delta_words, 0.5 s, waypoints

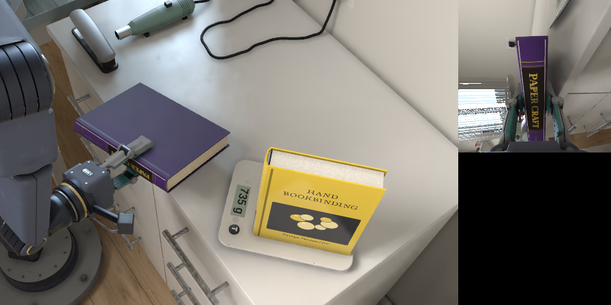R -112 755 499, 65 19 74, 0 97 -25, 31. Camera 817, 4 83 56, 100 -4 0

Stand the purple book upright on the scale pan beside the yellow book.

R right 17 up 82 away 18 tipnear 25 tipright 3 close 31
